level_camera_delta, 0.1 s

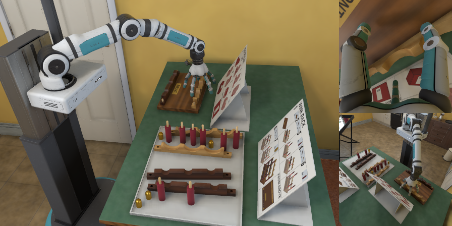R 107 983 1560, 6 100 -2, 96 -6 -27, 158, tips 0 -90 146, 86 -28 147, 52 72 147, -53 72 147, -86 -28 146. Base. Camera 1043, -4 60 80, 100 7 0

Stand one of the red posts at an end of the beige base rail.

R501491500500500500499t500509500i497501500m498498500r502498500l504501500
